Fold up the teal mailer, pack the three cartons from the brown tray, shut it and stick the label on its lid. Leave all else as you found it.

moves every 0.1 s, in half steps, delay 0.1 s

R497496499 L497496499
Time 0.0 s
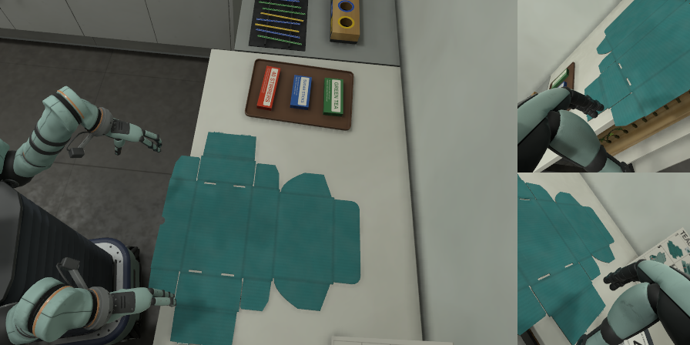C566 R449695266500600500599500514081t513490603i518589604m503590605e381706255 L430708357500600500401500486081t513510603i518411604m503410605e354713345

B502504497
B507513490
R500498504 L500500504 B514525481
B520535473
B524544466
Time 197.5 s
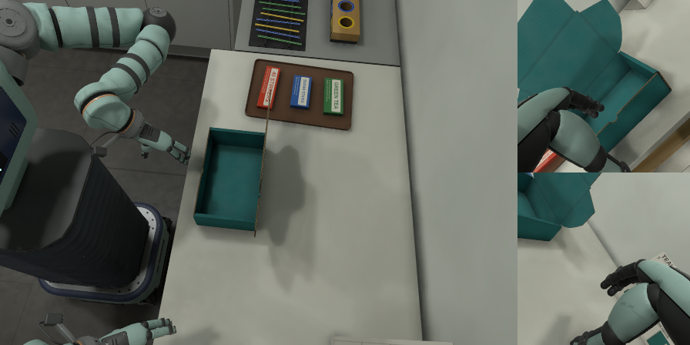C566 R454692251520598507592479532065t513500605i518578605m503578605e366685209 L449700348500600500401500511081t512509604i518412605m504411605e442671422

hold
B501501500
B504506500
B509517500
B515528500
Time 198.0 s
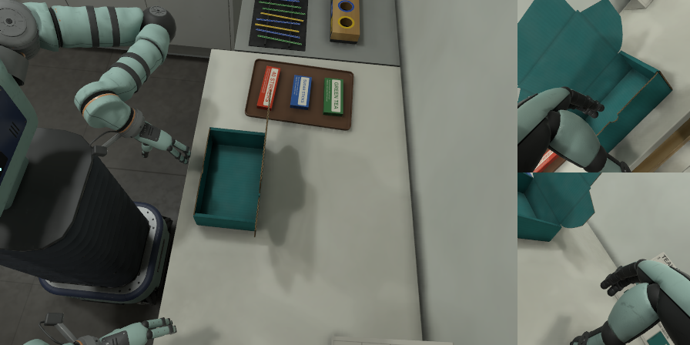C566 R455692252520598508592479532065t513500605i518578605m503578605e368685212 L450699349500600501401500511081t512509604i518412605m504411605e444671426

B521538501
R504496512 B525546501
B528550500
B529552500
B529551501
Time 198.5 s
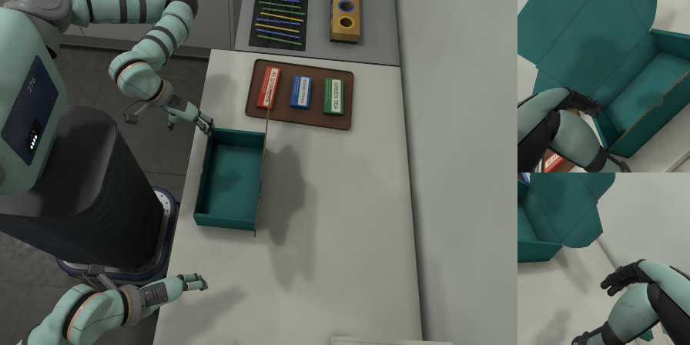C566 R471692277520598507592479533065t513500605i518578605m503578605e385685236 L466700373500600500401500511081t512509604i518412605m504411605e460671450

B527547501
B523542500
B517533500
B512521501
B506510500
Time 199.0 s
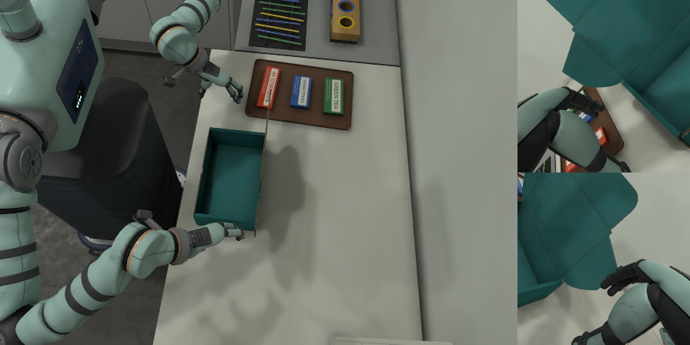C566 R486692299519598507592480533065t513500605i518578605m503578605e398685255 L481700395500600500401500511081t512509604i518412605m504411605e474670469

hold
hold
hold
hold
hold
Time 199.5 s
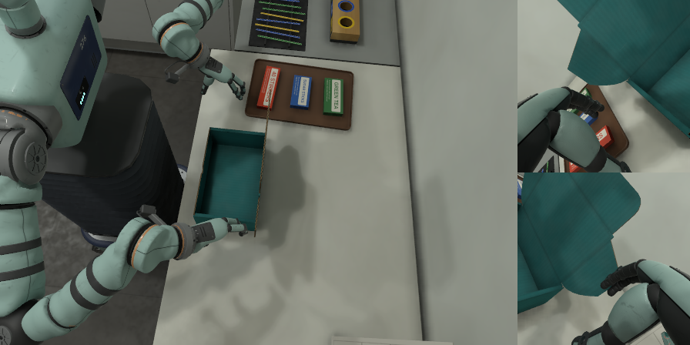C566 R486692298520598507592479533065t513500605i518578605m503578605e398685256 L481700395500600500401500511081t512509604i518412605m504411605e474671470

hold
hold
hold
L515498529
L535500556
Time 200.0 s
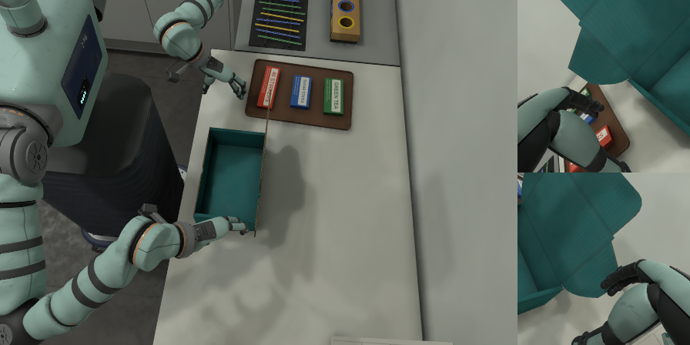C566 R486692299520598507592479533065t513500605i518578605m503578605e398685256 L482700396500600500401500511081t512509604i518412605m504411605e472672473

L546502573
L558504578e442526568
L572504567e453524549
L582504550
L591504530
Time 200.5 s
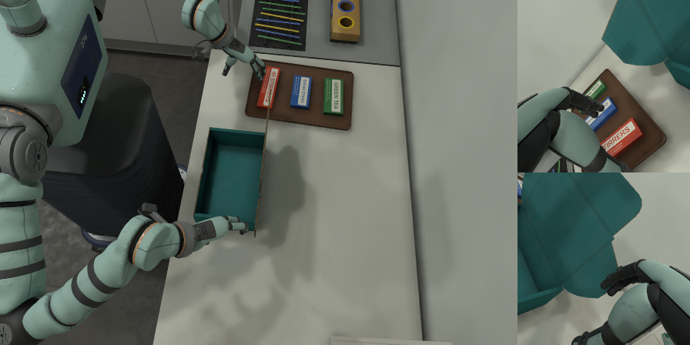C566 R486692299520598507592479533065t513500605i518578605m503578605e398685256 L499701414499600500401499511081t512509604i518412605m504411605e460677488

L598502515
L598502506
L598502504
L598504504
L598504502
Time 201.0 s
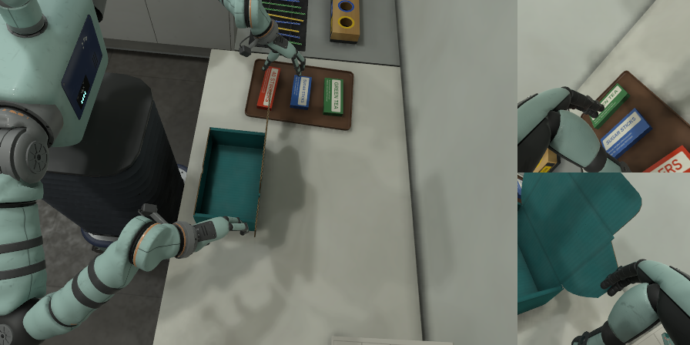C566 R486692299520598507592479533065t513500605i518578605m503578605e398685256 L527703418499600500401499511081t512509604i518412605m504411606e466678480

L598502502
L598502502
L598504499
L592508500
L574526500500502496500
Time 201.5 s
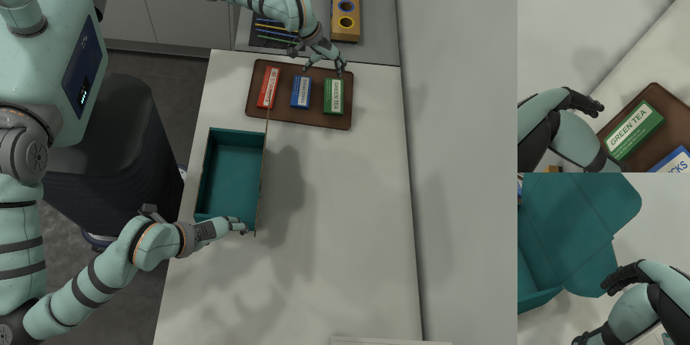C566 R486692299520598507592479533065t513500605i518578605m503578605e398685256 L555705419498600500401498511081t512509604i518412605m504411606e475674464

L551546499
L526554498
L506552499
L497532499
L496508497
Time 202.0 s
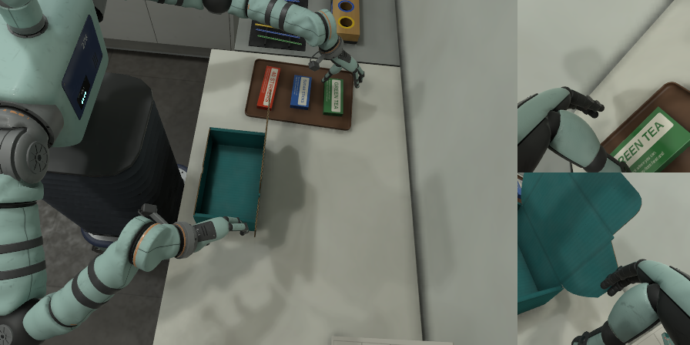C566 R486692299520598507592479533065t513500605i518578605m503578605e398685256 L565718419500600500401500512081t512509604i518412605m504411606e476676457

hold
hold
hold
hold
L496514502
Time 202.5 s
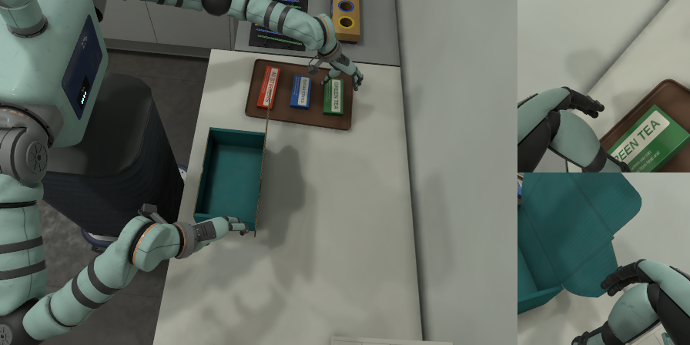C566 R486692299520598507592479533065t513500605i518578605m503578605e398685256 L565719419500600500401500512081t512509604i518412605m504411606e476677457

L495532503500498500500
L492538502
L492538502
L493538504
L495534503500498500500
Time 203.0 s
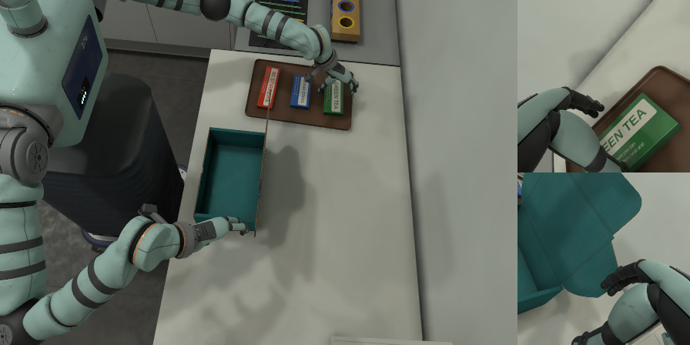C566 R486692299520598507592479533065t513500605i518578605m503578605e398685256 L564730419500600500401500511081t512509604i518412605m504411606e474681455

L496518500
hold
hold
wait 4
L496494502
hold
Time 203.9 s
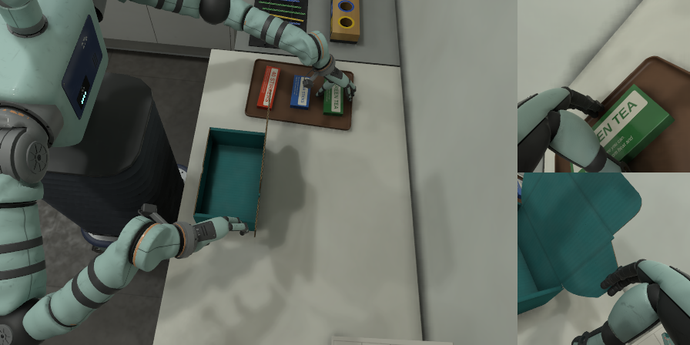C566 R486692299520598507592479533065t513500605i518578605m503578605e398685256 L564733419500600500400500510081t512509604i518412605m504411606e474682455

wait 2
Lt500492501i500505501m500504500
hold
Li500505501m500504500
Lt500496500i500504500m500504500
Lt500497500i500504500m500504500
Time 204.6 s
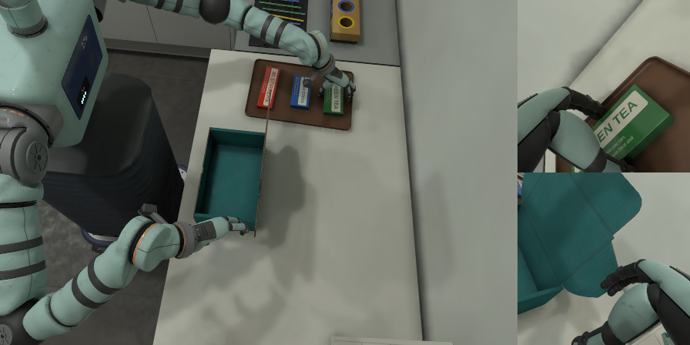C566 R486692299520598507592479533065t513500605i518578605m503578605e398685256 L564732419500600500400500510071t513501605i518418606m504416605e474682455

Lt500496500m500504500
Lt500496500i500503500m500505500
Lt500496500i500503500m500505500
Lt500496500i500503500m500505500
Lt500496500i500503500m500505500
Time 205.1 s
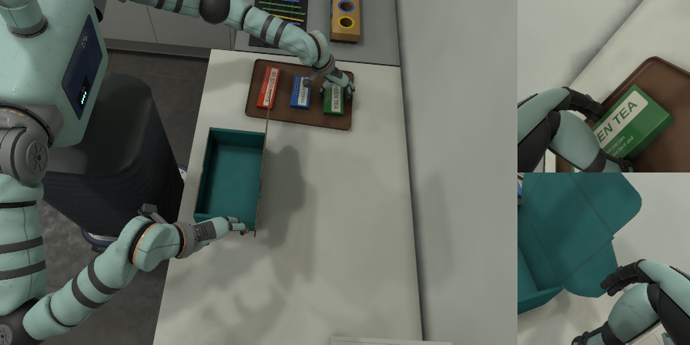C566 R486692299520598507592479533065t513500605i518578605m503578605e398685256 L564732419500600500400500510060t513496605i518423606m504423605e474682455

Lt500496500i500503500m500505500
Lt500496500i500503500m500505500
Lt500501500i500503500m499500500
Lt500498500i500500499m500501500
Lt500491500i500504500m500503500
Lt501484499i500507500m500505499
Lt501483498i500509500m500506499
Lt501483498i500511500m500508499
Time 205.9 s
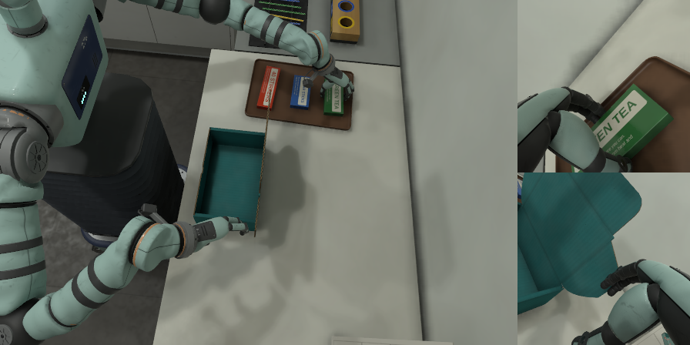C566 R486692299520598507592479533065t513500605i518578605m503578605e398685256 L564732419500600500400500510053t513491605i518426605m504426605e474682455

hold
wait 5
L496484502
L496458502
L496430502
L496410500
